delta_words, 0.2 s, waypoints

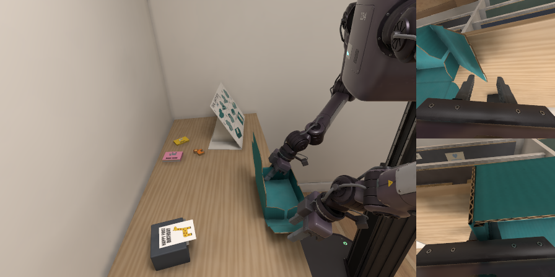R 188 653 744, -55 84 2, -5 0 -100, 10. L 182 559 406, -46 85 24, -37 6 -93, 44. Base. Camera 1494, -6 50 86, 99 11 0

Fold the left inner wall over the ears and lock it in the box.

R down 11 away 1 tipleft 1 close 1 L left 5 down 2 near 12 tipaway 2 ccw 9 tipleft 1 B500500500
